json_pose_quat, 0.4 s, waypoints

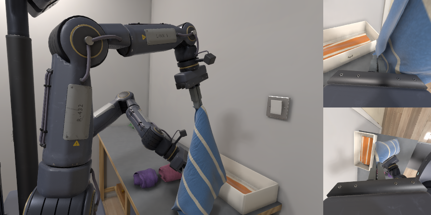R 471 -107 1156, 34 -1 -94, -91 -25 -33, 2. L 516 -94 890, 68 -49 -54, -59 -81 0, 2. Base. Camera 77 -605 1231, 45 88 -14, 89 -45 4
{"right": {"position": [0.471, -0.107, 1.156], "rotation": [0.104, -0.777, 0.605, -0.139], "gripper": 0.002}, "left": {"position": [0.516, -0.094, 0.890], "rotation": [0.147, 0.835, -0.271, 0.456], "gripper": 0.002}, "base": [0.000, 0.000, 0.000]}

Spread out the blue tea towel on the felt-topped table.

{"right": {"rotation": [0.103, -0.777, 0.605, -0.139], "gripper": 0.001}, "left": {"gripper": 0.000}}
